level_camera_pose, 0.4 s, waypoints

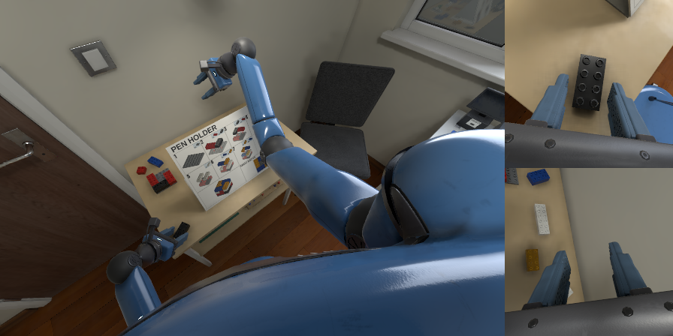R -189 439 637, -73 67 15, -46 -64 61, 48. L -274 720 176, 22 80 56, 93 0 -37, 48. Base. Camera 748, 0 84 54, 100 0 0
R453610409427567515454436561048 L432680294522580556593500463048 B500500500

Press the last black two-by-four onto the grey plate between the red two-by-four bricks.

L432680294522580556593500462008
